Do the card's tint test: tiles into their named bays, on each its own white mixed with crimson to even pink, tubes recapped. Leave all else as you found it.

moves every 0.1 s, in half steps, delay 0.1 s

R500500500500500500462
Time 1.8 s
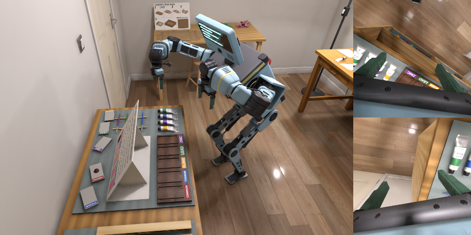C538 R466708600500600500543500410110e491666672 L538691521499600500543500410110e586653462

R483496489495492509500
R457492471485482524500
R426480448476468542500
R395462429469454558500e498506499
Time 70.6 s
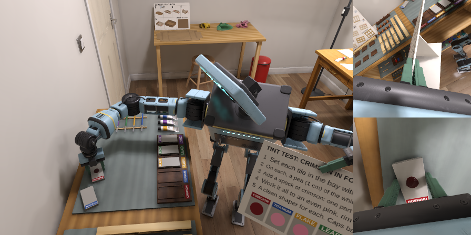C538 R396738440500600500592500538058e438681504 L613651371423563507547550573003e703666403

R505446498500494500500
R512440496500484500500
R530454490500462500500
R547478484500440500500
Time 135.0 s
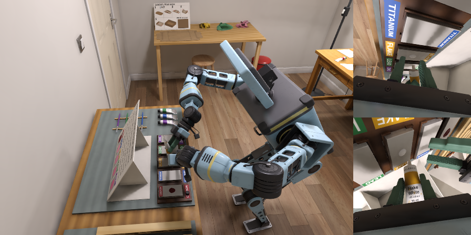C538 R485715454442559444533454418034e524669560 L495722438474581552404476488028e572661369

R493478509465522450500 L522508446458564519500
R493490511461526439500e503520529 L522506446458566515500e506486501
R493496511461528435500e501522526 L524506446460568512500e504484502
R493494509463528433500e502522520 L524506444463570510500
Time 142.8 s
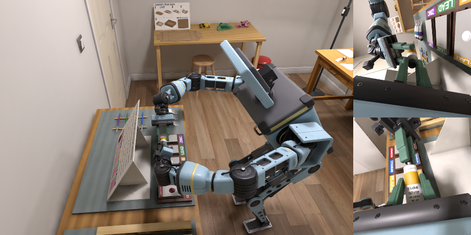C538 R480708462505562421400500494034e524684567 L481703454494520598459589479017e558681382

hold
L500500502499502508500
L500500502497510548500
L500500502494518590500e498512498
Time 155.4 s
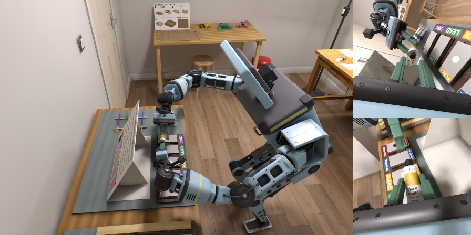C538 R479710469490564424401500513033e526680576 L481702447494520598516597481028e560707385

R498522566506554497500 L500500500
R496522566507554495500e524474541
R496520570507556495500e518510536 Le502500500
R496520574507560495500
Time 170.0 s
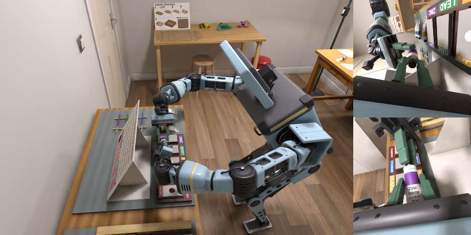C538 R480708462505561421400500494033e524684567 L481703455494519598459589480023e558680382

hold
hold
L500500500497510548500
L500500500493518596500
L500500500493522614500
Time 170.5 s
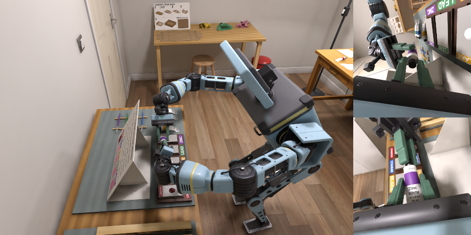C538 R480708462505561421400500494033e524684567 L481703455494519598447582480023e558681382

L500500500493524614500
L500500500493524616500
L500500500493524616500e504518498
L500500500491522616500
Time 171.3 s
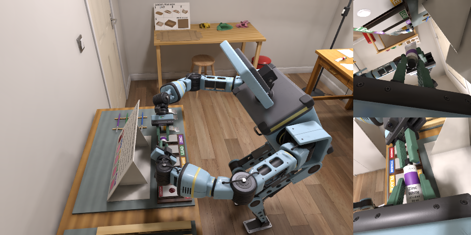C538 R480708462505561421400500494033e524684567 L481704455493519598428431509023e559692381

L500500502493522614500
L500500500493524616500e502514504
L500500500491524616500
L500500500491522614500
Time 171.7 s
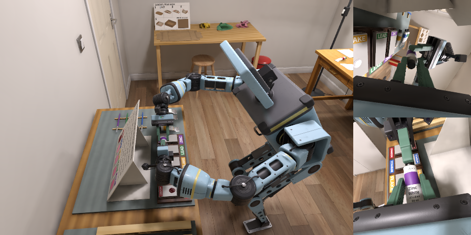C538 R480708462505561421400500494033e524684567 L481704455493519598508402520023e559696382

L500500500493522614500
L500500500493524614500
L500500500493524614500
L500500500493524616500
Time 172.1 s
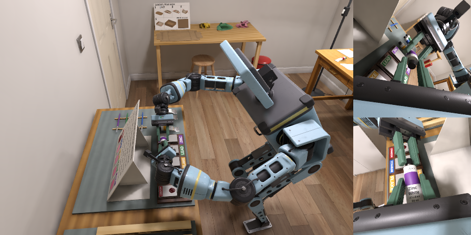C538 R480708462505561421400500494033e524684567 L481704455493519598581444517023e559701383

L500500502492522606500
L500498502494514566500
L500500500499504524497
hold
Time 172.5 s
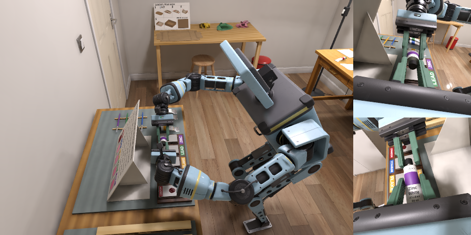C538 R480708462505561421400500494033e524684567 L481704455493520598599513504023e559704385

L500500498500500500497
hold
L500500500500500498497
hold
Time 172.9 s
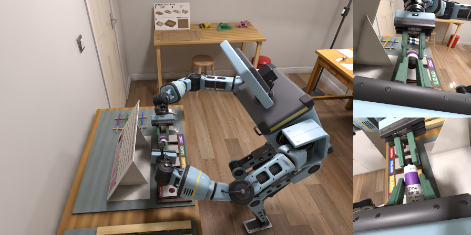C538 R480708462505561421400500494033e524684567 L481704455493519598599515504018e559705385

L500500500501498492497
L500500500503490452500e501486492
L500498500506482410500
L500498500507478390500
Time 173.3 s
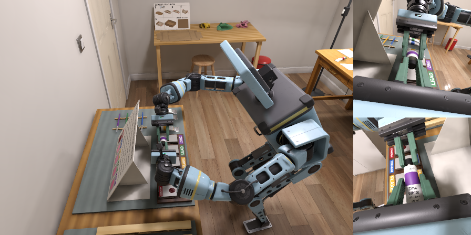C538 R480708462505561421400500494033e524684567 L481704455493519598600499507017e559703385

L500500500507476384500
L500500500507476384500
L500500500507476386500
L500500500509476384500
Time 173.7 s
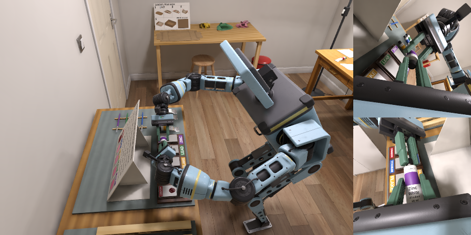C538 R480708462505561421400500494033e524684567 L481704455493520598563425519017e559699383

L500500498509476386500e499476492
L502500498507476386500
L500498500507476386500
L500498500509476384500
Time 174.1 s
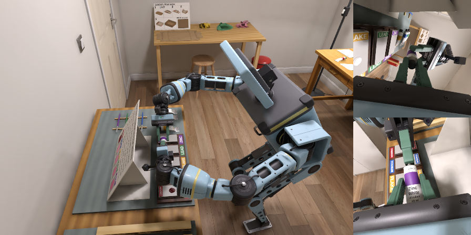C538 R480708462505561421400500494033e524684567 L481704455493520598480404518017e559695381

L500498500509476384500
L500498498509478386500
L500500498507478386500
L500500500507476386500e496472500
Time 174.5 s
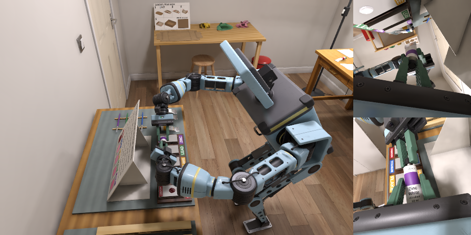C538 R480708462505561421400500494033e524684567 L481704455493519598407463501017e559689381

L500500500507476386500
L500500498509476386500
L500500498509476386500
L500498498507476384497
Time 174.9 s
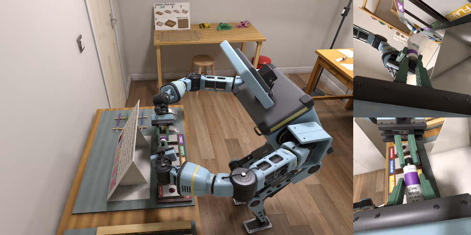C538 R480708462505561421400500494033e524684567 L481704455493520598408536486017e559685381

L498498498508478392500
L499498490506486434500
L500498480501496476500
L503496474
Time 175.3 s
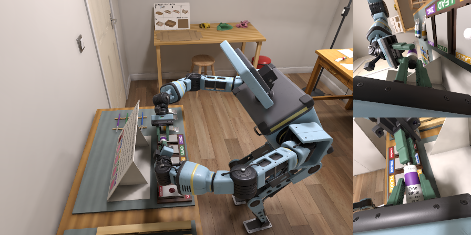C538 R480708462505561421400500494033e524684567 L481703454493519598457588480017e559681381

L503496476
L502498486
hold
hold
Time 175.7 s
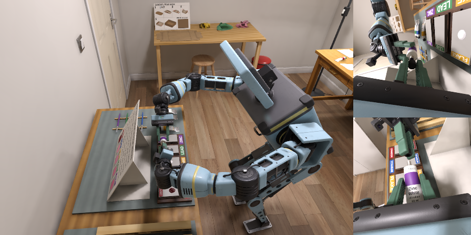C538 R480708462505561421400500494033e524684567 L481702449493520598459589479017e560681380

hold
hold
L507504493492506515500e502488498
R500500500502498502500 L514510483482512530500
R501500506503494512500 L519516472472518547500
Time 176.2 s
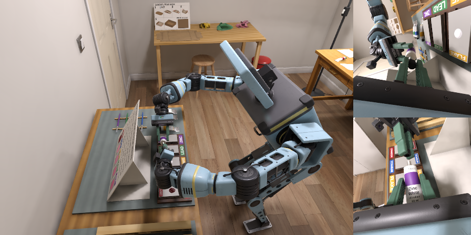C538 R480708462505561421400500494033e524684567 L482703448495523597452584477017e560680380

R502502514503490527500 L524524465463524558500
R501504526503486541500 L526524463461528562500
R502504532504480553500 L526522463460532564500
R502504534506478557500 L525522461461538560500
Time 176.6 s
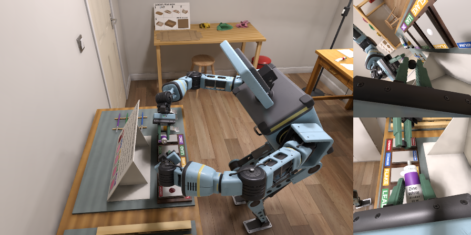C538 R480709466497564423404477485033e525684571 L487708441496547588417548471017e563674375

R502506532508478557500 L525522459461542556500
R502506534512476558500 L527524459462546554500
R504504535514476556500 L527524459462550552500e519468488
R502504534516478556500e518486538 L525522459463552546500e515472494
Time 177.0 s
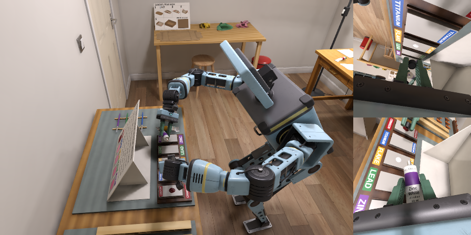C538 R481710474482565426427441466033e528684581 L493713432497569572400502494017e568669371

R502504534518478556500 L525520459461556542500e515474494
R502502534520476555500 L527520459461560538500
R504506535522476553500 L527520459462562534500
R504506535524478553500 L527520457462566532500
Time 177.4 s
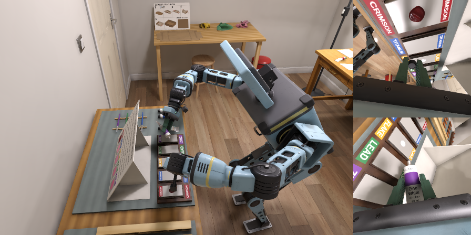C538 R481711482467564431464424446033e532681589 L498718423499587550411476540017e571663369

R504504533526478551500 L525518457465566528500
R502504534529478550500 L525518457465568520500
R502504534531480550500 L525516457464570514500
R502504534533480550500e517488524 L525518457465572510500e504482504
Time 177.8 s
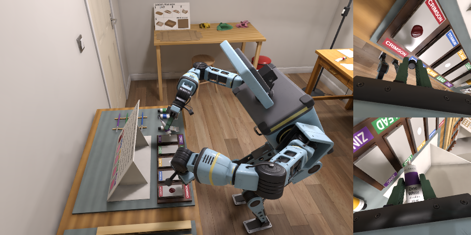C538 R482712489454563437504431428033e535680595 L504722413501597524448479583017e573661368

R504506535533480546500 L525520459467568508500
R503510529526484537500 L518526470475550507500
R502514518519488526500 L510534481483530504500
R501518510511494513500 L505536493492514501500
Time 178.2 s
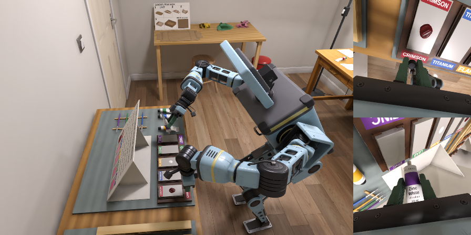C538 R483714496442559444533454418033e539679600 L508727406500600502489498599017e574658368

R500516502 L502528498
R500510500500500500500 L500516500
hold
hold
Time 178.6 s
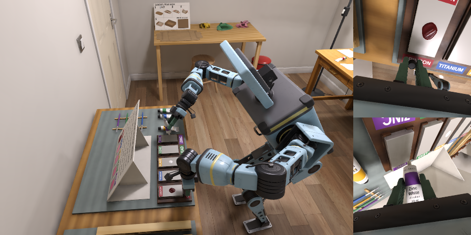C538 R483717496441558444536458417033e539681600 L508732405500600500493500600017e574660367

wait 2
R500500500 L500508500
L500516500
L500516500
L500512502
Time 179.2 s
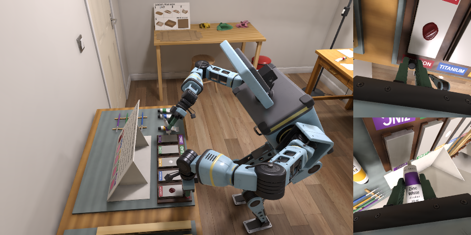C538 R483717497441559444536458417033e539681600 L508734405500600500493500600017e574661367

hold
L500502500500500500509
hold
hold
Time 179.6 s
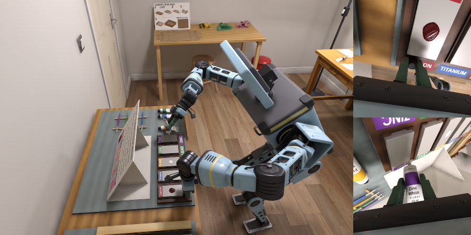C538 R483717496441559444536458417033e539681600 L508735405500600500493500600026e573662367

hold
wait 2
L500484502
L499466506502498500520
L493456527508482503500
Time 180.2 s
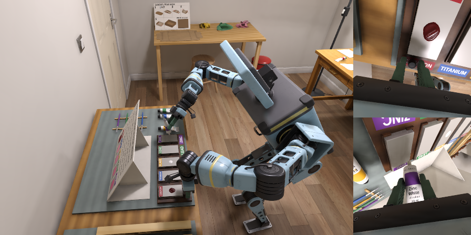C538 R483717496441559444536458417033e539681600 L508734405500600500493500600026e573661367

L488458551514464504500
L479468578520448502500e485484522
R500502502 L474480600526434503500e479488528
L474488608530428501500e476492530
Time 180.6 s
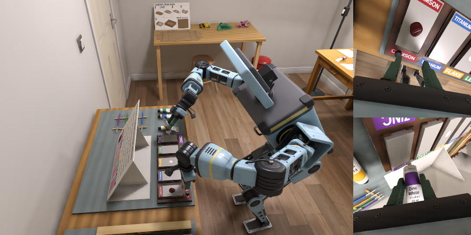C538 R483717496441559444536458417033e539681600 L506725416497600509469490594046e572658370

R498504500 L474488608532426498500
R498504500 L472486607535428494500
R500504502 L472484607537430490500
R500504502 L474484608538430486500
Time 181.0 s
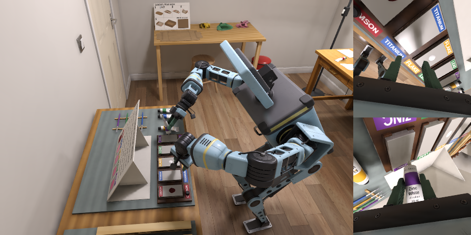C538 R483718497441559444536458417033e539681600 L500723439488595529425472560046e567657377

L474484608538432482500
R498502500 L472486607540436480500e475496543
R498504502 L472486607543436479500
L474484604543438475500
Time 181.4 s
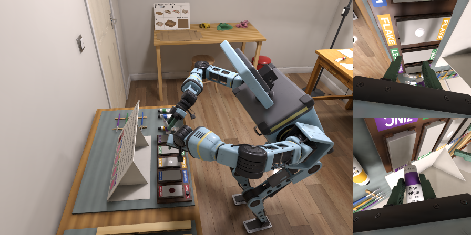C538 R482718497441559444536458417033e540681601 L494719463480586548404474507046e561657386

L474486600541444473500
R500500500 L476498584533458478500
L478510566524472485500
L485516543513486493500
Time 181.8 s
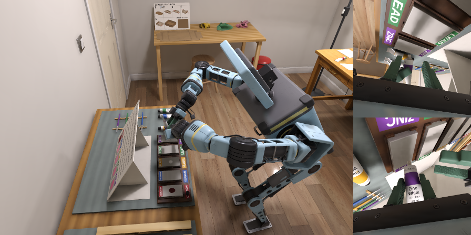C538 R482719497441559444536458417033e540682601 L489717484473574562407496464046e556657397

L491516523
L497510510
hold
hold
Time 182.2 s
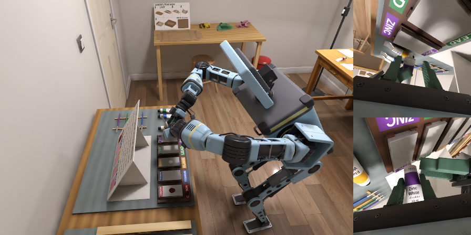C538 R482719497441559444536458417033e540682601 L486720491471571564409501458046e553660401

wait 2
R500504502 L500506504
R500508502 L501514508498500500500
R500510504 L501522512
R500510504 L498524516
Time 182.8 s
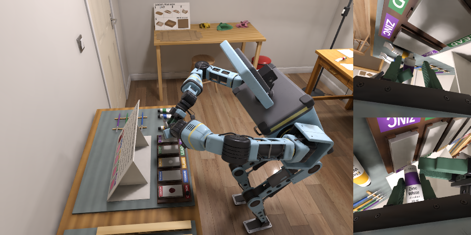C538 R482720497441559444536458417033e540682601 L486721492471571564409501458046e553660402

L496524518
R500502500 L492520517
L492514513
L497512510
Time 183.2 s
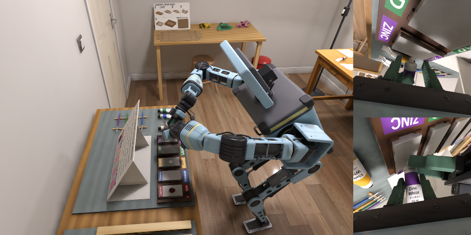C538 R482721498441559444536458417033e540683601 L485726495471572564409501458046e551663406

L498506504
hold
hold
L500500500500500500497
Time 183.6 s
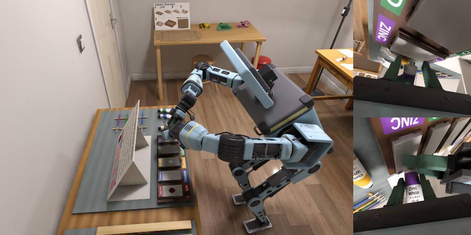C538 R482721498441559444536458417033e540683601 L485728497471572564409501458046e550664407

hold
L500500500500500500497
hold
L502500500500500500497
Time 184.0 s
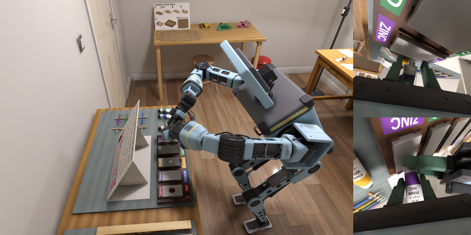C538 R482721498441559444536458417033e540683601 L485728497471572564409501458040e550664407

hold
L500498500500500500497
hold
L500500500500500500497
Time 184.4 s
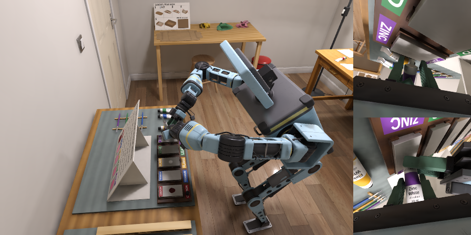C538 R482721498441559444536458417033e540683601 L485728497471572564409501458034e550664407

hold
L500500500500500500497
hold
L500500500500500500497
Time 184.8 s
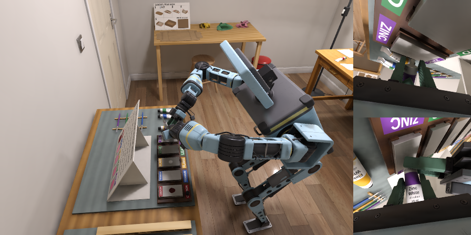C538 R482721498441559444536458417033e540683601 L485728497471572564409501458028e550664407

hold
R500500500
hold
hold
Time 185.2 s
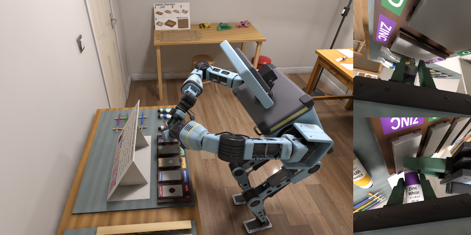C538 R482721498441559444536458417033e540683601 L485728497471572564409501458028e550664407

hold
hold
hold
hold
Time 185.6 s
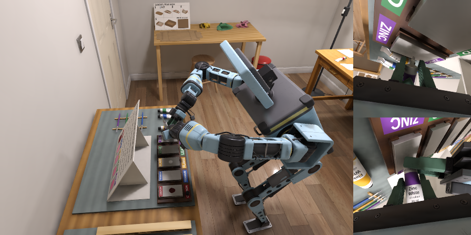C538 R482721498441559444536458417033e540683601 L485728497471572564409501458027e550664407

hold
L500498500
hold
hold
